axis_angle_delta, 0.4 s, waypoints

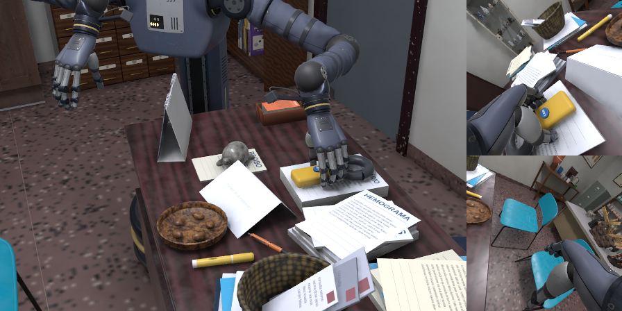R 588 34 973, 0 0 -100, 100 0 0, 96, tips 15 -12 123, 21 106 124, 4 106 125, -13 107 122, -28 104 102. L 494 579 809, 0 3 -100, -81 -58 -1, 61, tips 15 -8 125, 21 -84 126, 4 -84 126, -13 -84 122, -28 -85 109. Camera 1595 838 1527, -79 -34 -51, -38 93 -4

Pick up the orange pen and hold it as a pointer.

right position: 0.0 0.0 0.0
left position: -0.1 0.0 1.4; rotation: -0.93 -0.36 -0.01 1.0; gripper: 6.1; thumb: 0.0 -0.1 0.0; index: 0.0 0.0 0.0; middle: 0.0 -0.1 0.0; ring: 0.0 -0.1 0.0; little: 0.0 -0.2 0.0
